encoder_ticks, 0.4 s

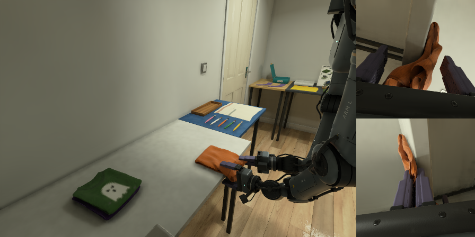R joints -6 13 -78 55 71 11 -44, 309 -94 849, 97 16 -17, -17 -1 -99, 9. L joints -6 -3 -62 40 62 23 -50, 346 30 834, 98 -13 -17, 18 1 98, 89. Torso joints 715. Base. Camera 124 665 1393, 56 -73 -40, -80 -60 -3
1978,2193,1165,2673,2852,2176,1543,9,1985,2009,1344,2500,2754,2306,1484,89,715,0,0,2048

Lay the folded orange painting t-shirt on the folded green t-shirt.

1978,2193,1165,2673,2851,2176,1543,8,1972,2028,1328,2542,2761,2288,1470,76,715,0,0,2048
